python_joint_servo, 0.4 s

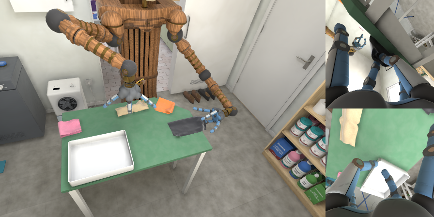R joints 54 121 -101 113 116 -69 67, 620 -247 1060, 0 0 -100, 97 -26 0, 22, tips 0 -21 179, 146 0 157, 0 21 179, -146 0 157. L joints 64 44 -73 66 133 -89 -96, 682 279 868, 7 -100 2, 0 -2 -100, 0, tips 0 11 182, 123 0 175, 0 -7 183, -116 0 177. Torso joints 276. Base. Camera 1398 -402 1860, -64 30 -70, 34 94 9
right.servo_j([0.940, 2.115, -1.771, 1.979, 2.018, -1.200, 1.162])
right.gripper.move(0.022)
right.move_thumb(0.000, -0.021, 0.179)
right.move_index(0.146, 0.000, 0.157)
right.move_middle(0.000, 0.021, 0.179)
right.move_ring(-0.146, 0.000, 0.157)
left.servo_j([1.123, 0.765, -1.269, 1.154, 2.321, -1.557, -1.674])
left.gripper.move(0.000)
left.move_thumb(0.000, 0.011, 0.182)
left.move_index(0.123, 0.000, 0.175)
left.move_middle(0.000, -0.007, 0.183)
left.move_ring(-0.116, 0.000, 0.177)
torso.move(0.276)
base.move(0.000, 0.000, 0.000)

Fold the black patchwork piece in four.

right.move_ring(-0.145, 0.000, 0.158)
left.servo_j([1.159, 0.808, -1.308, 1.225, 2.280, -1.512, -1.628])
left.move_thumb(0.000, -0.011, 0.168)
left.move_index(0.129, 0.000, 0.170)
left.move_middle(0.000, 0.023, 0.164)
